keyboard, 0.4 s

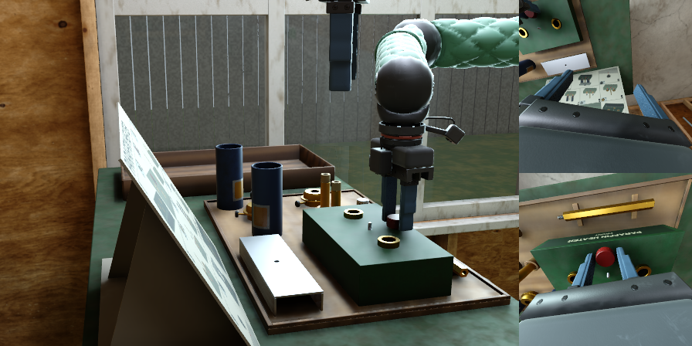R 216 303 905, 0 100 -1, 33 -1 -94, 40. L 90 55 650, 0 100 0, -20 0 -98, 110. Camera 388, 0 24 97, 100 1 0

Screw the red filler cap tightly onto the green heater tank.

R> q31
